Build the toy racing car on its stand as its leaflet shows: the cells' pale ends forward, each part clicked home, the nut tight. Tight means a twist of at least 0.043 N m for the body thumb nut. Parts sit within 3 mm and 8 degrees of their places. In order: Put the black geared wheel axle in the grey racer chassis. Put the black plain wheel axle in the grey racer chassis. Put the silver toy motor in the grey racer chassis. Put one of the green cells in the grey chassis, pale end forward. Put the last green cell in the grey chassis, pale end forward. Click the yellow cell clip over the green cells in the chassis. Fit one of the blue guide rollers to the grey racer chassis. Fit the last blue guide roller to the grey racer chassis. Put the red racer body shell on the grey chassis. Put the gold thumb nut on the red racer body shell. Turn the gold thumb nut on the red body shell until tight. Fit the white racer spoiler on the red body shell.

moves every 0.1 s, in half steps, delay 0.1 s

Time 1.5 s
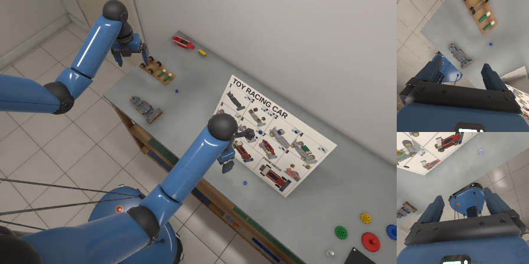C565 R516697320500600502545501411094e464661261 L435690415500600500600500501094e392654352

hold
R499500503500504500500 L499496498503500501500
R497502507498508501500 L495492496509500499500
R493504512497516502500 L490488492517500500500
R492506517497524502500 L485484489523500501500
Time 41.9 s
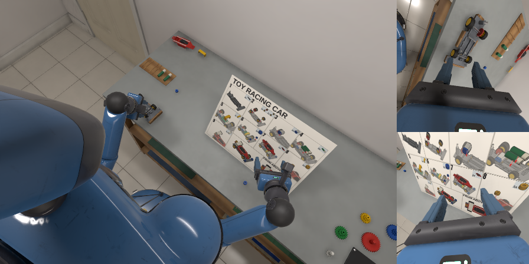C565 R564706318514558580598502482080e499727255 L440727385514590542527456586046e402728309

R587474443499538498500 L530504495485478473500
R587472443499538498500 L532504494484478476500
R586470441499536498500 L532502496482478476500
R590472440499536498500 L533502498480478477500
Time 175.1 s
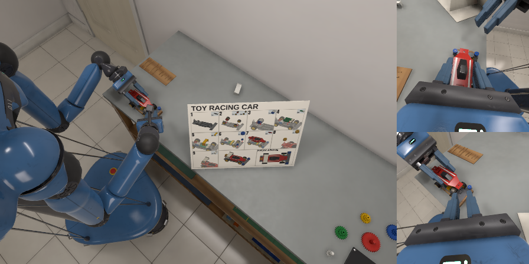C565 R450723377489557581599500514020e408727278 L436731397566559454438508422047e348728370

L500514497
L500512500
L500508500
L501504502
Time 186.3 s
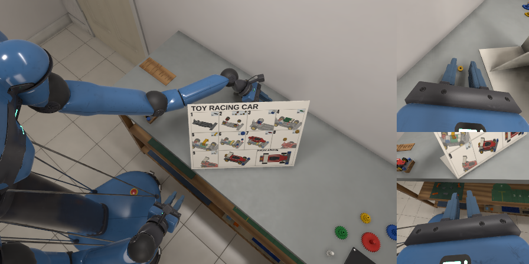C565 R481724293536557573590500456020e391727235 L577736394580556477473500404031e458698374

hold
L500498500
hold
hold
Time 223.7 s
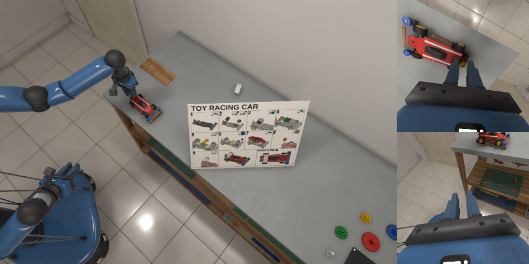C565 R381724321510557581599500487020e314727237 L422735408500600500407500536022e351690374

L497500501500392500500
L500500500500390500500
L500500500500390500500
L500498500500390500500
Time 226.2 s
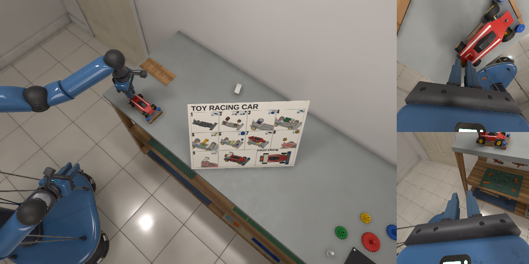C565 R381723321510557581599500487020e314727237 L422735408500600500478500403014e350690374

L500504500502610501500
L500504500500610500500
L500504500499610502500
L498504499499612502500
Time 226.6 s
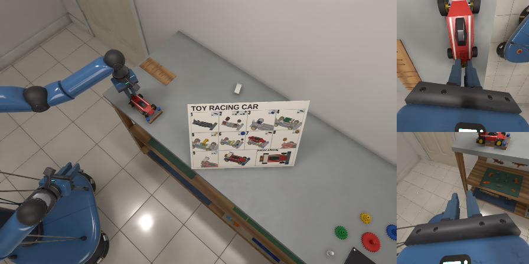C565 R381724321510557581599500487020e314727237 L422735408501600501419501441014e350690374

L498504499500612500500
L498504499500610500500
L498502499502610501500
L498502499502604501500
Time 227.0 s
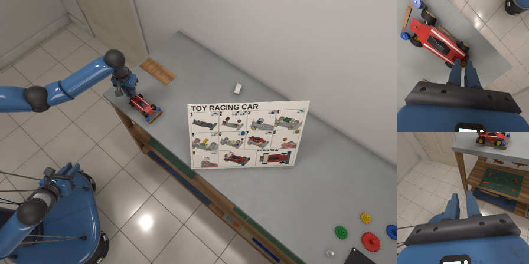C565 R381724321510557581599500487020e314727237 L422735408501600500405501530014e350690374

L500502500499566502500
L500502500499524502500
hold
hold
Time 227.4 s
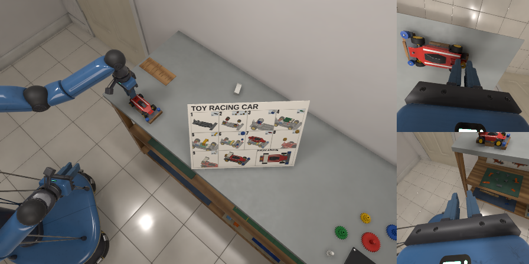C565 R381724321510557581599500487020e314727237 L422735408500600500424500565014e351690375

L498500499500500500514
L498500499500500500508
hold
hold
hold
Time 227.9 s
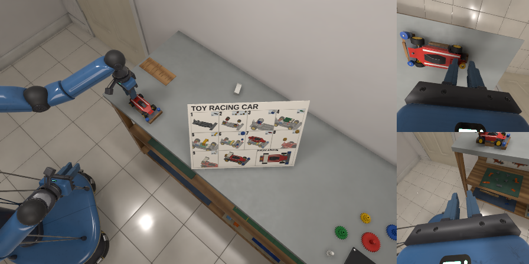C565 R381724321510557581599500487020e314727237 L422735408500600500424500565025e350690374

hold
L500498500
hold
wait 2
L500484500
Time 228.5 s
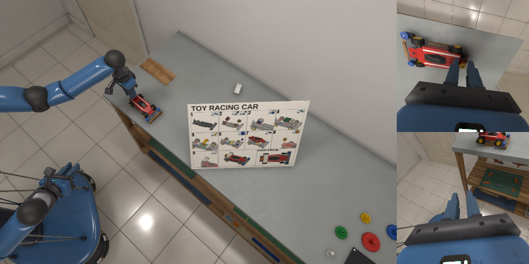C565 R381724321510557581599500487020e314727237 L422735408500600500424500565022e350690374

L500470500498498499500
L497474501496494495500
L493488500492488490500
L487494501487480487500
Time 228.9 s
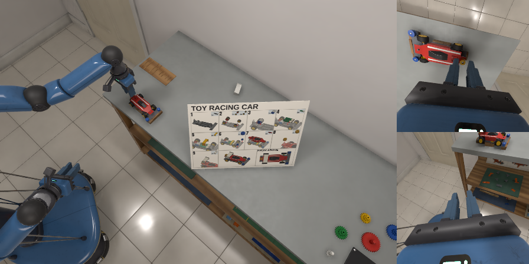C565 R381724321510557581599500487020e314727237 L421730408503600498422503562022e350690375

L484492502484476484500
L478492500481474485500
L473494501479474484500
L473498501478474486500
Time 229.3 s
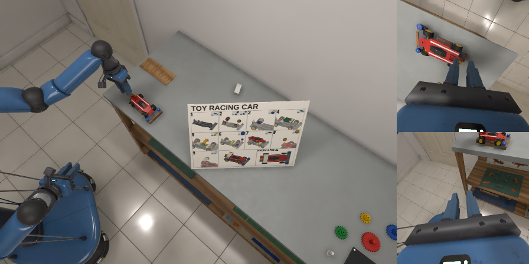C565 R381724321510557581599500488020e314727237 L417729408516598488413520546022e344696377

L473500501479474488500
L471500500479474488500
L470502502478474490500
L472502503478472493500
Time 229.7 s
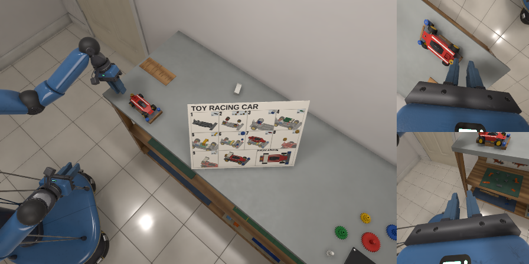C565 R381724321510557581599500488020e314727237 L411729409529593477409534523022e335703379

L472502503479472496500
L472502503478472497500
L473500504477474499500
L476498503477474502500
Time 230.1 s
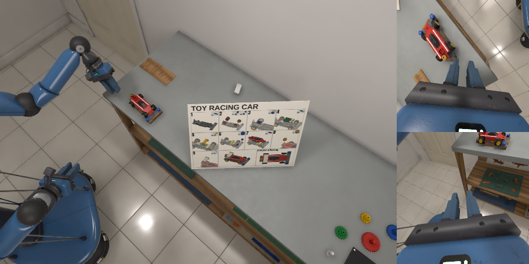C565 R381724321510557581599500488020e314727237 L405729409537587469408538497022e327707379

L475498505476474503500
L478496507476474501500
L480496508476474501500
L480496508474476502500
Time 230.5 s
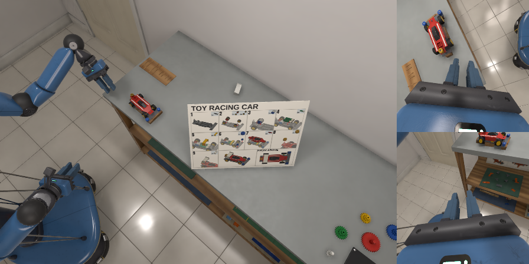C565 R381724321510557581599500488020e314727237 L401729410543582462410535475022e322710381

L482492509473478501500
L482492512472478503500
L482490512472478503500
L484488513472478503500
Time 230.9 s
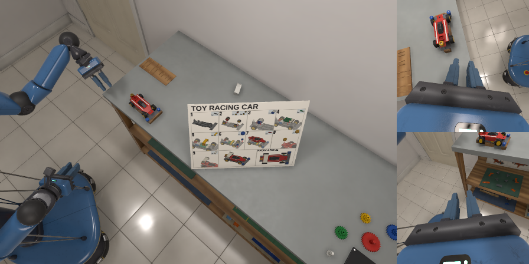C565 R381724321510557581599500488020e314727237 L396727413549573453417525451022e318711383

L484490513472478503500
L484488516472478503500
L484488516474480502500
L488490514477482502500
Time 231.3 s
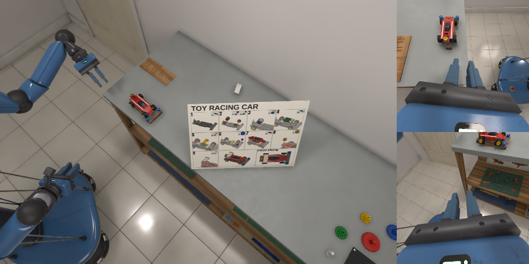C565 R381724321510557581599500488020e314727237 L393725416555565448425512435022e315711385

L492492509482486502500
L493494507487492501500
L497496505493496500500
hold
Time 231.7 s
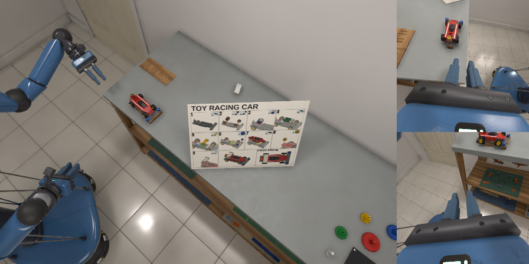C565 R381724321510557581599500487020e314727237 L391723418560558445432501427022e313711386

L500500500498498499500
hold
hold
hold
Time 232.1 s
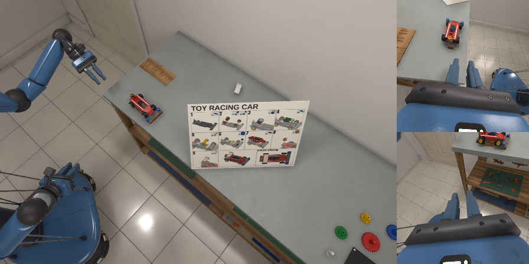C565 R381724321510557581599500487020e314727237 L391723419561557445433500426022e312711386

hold
B504499499
B509499497
B513498495
B517497493
B521497492
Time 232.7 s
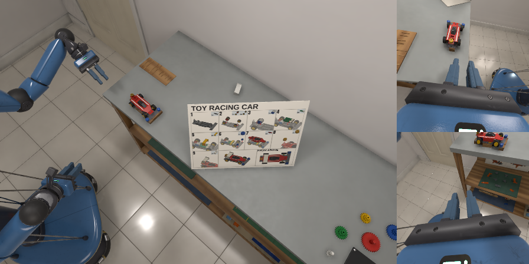C565 R384723321511557581599500487020e317727237 L395723418561557445432501426022e316711387

B525497491
B528496489
B531495488
B534494487
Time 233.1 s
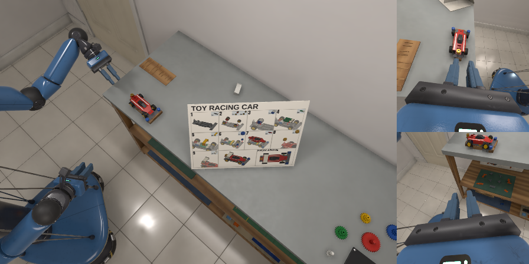C565 R395723321513557581599500484020e326727239 L409723418559557443430501428022e330711389

B536494486
B538494485
B539494485
B541493485
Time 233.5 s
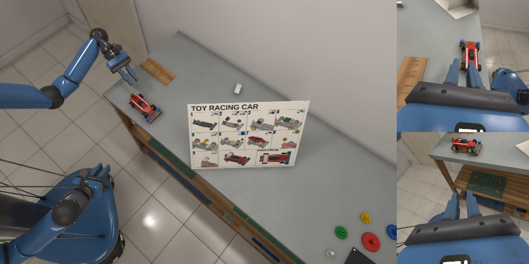C565 R410724320516557580598500480020e339727241 L427723416557557441428501431022e349711390

B541493484
B541493484
B540493484
B539494485
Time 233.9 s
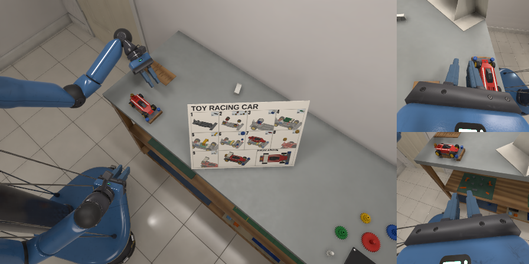C565 R432724318521557579597500475020e355727242 L454723413554557438424500435022e372711391

B538494485
B536494486
B534494487
B531495488
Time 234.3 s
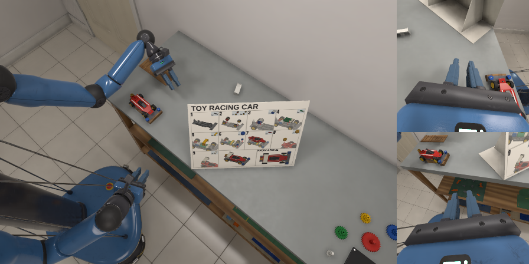C565 R448724316524557578596500471020e369727243 L474723410551557436422500438022e394711391

B528496489
B525497491
B521497492
L497498501 B517497494
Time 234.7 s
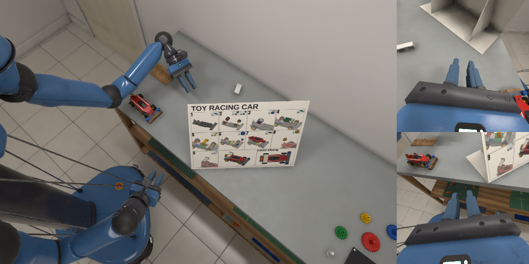C565 R463724313527557577595500467020e380727244 L493723406549557434419500441022e409711391

B513498495
B508499497
B504499498
hold
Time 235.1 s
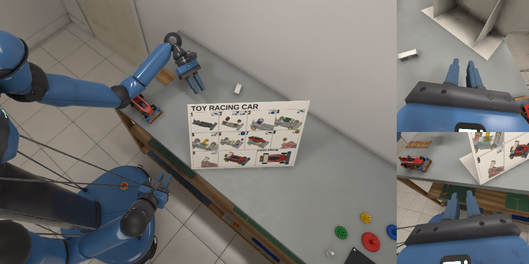C565 R469724311528557577594500466020e385727244 L500723404548557433418500442022e417711390

hold
hold
hold
hold
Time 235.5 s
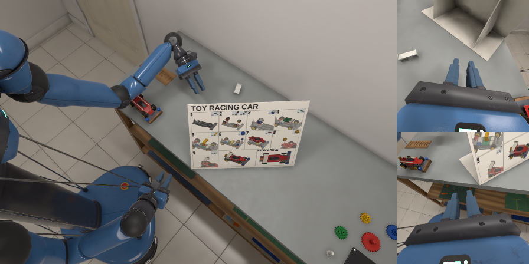C565 R469723311528557577594500466020e386727243 L501723404548557433418501442022e417711390

hold
hold
L511502504500496500540
L526504510500490500540
L544506519500482500540
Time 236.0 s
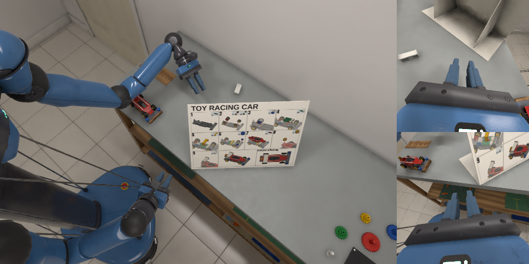C565 R470724311528557577594500466020e386727243 L501723404548557433418501442022e418711390

L557510524500478500540
L570512529500474500540
L580514532500468500539
L583514534501466498500
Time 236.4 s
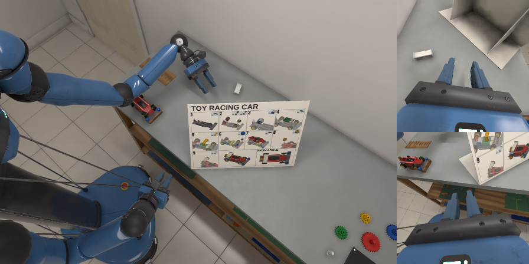C565 R470724311528557577594500466020e386727243 L512725408556557440427500432040e421708391

L582514533501466498500
L581514535501466498500
L578516532501468498500
L565518527500472500500
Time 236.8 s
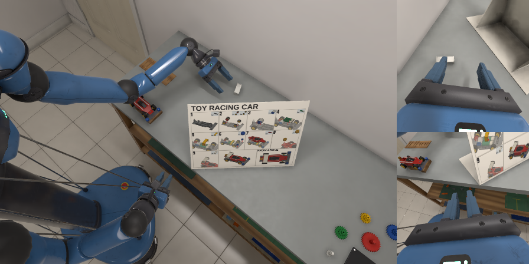C565 R470724311528557577594500466020e386727243 L532729417571556457448500414072e428704392

L550516519500478500500
L532512512501484498500
L519510507501490498500
L509506504
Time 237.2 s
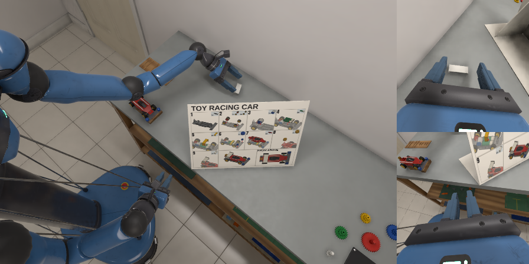C565 R470724311528557577594500466020e386727243 L543733421577556469463500407072e433700392

L504500501500498500500
hold
hold
hold
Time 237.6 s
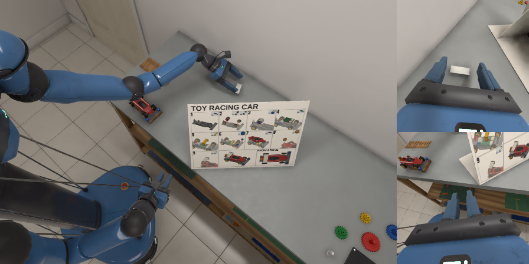C565 R470724311528557577594500466020e386727243 L544733421578556471465500406072e434699392

L511514498500498500500
L521528495
L517532496500498500500
L504530500
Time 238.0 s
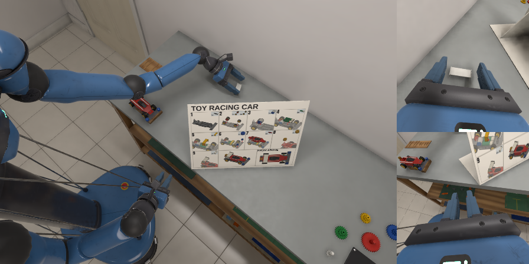C565 R470724311528557577594500466020e386727243 L547737421578556471466500406072e435697392

L500524500
L499516502
L500510500
L498506499
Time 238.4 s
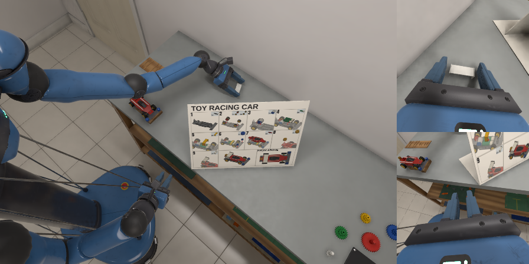C565 R470724311528557577594500466020e386727243 L547742421578556472466500406072e436696393

hold
hold
L500500500
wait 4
L500498500500500500460
L500498500500500500460
L500500500500500500460
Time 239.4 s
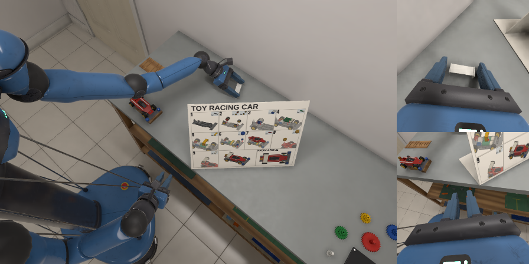C565 R470724311528557577594500466020e386727243 L547743421578556472466500406072e436696393

hold
L500500500500500500460
L500498500500500500490
L498498499500500500490
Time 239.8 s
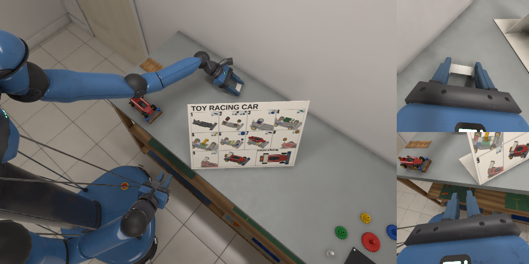C565 R470724311528557577594500466020e386727243 L547743421578556472466500406054e437696393

L498500499500500500490
L500500500
hold
hold
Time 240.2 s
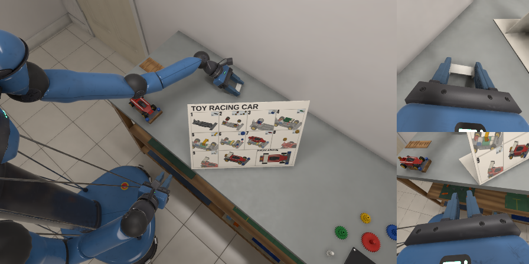C565 R470724311528557577594500466020e386727243 L547743421578556472466500406054e436696393

hold
hold
R508500486 L498482499
R517500468500502500500 L497466497
R526498448500504500500 L490464486502508501500
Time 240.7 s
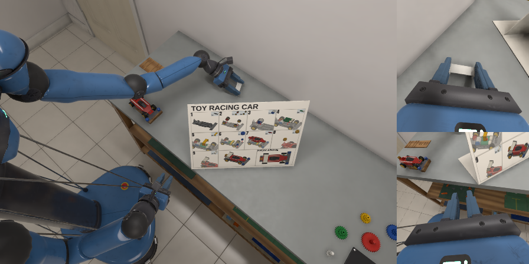C565 R471724309528557577594500466020e386727244 L547740421578556472466500406054e436697392

R534498434500504500500 L482468468502516501500
R541500419500506500500 L473468447500522500500
R546500408500506500500 L464466431498526499500
R548500403498506499500 L458464424499528502500
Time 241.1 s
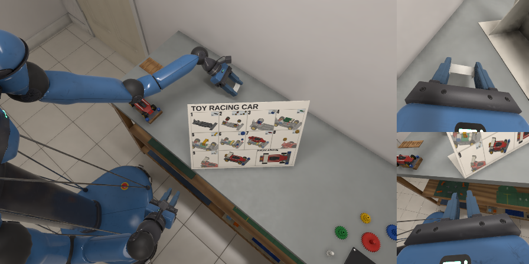C565 R477723296531557576593500463020e389727247 L543734414575557465457501410054e433701390

R545500404497506501500 L457466422499528502500
R538500418499504502500 L455470421500528500500
R531500437500504500500 L457476422500526500500
R521500457 L462482432499522502500
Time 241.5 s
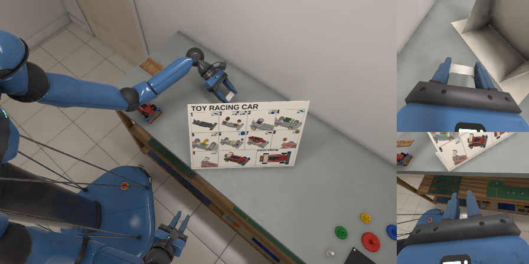C565 R487723274533557575591500459020e398728248 L533726395565557450438501421054e428707384

R512500475 L469486447499518502500
R507500488 L479490466498512499500
L489496479498508499500
L495498490
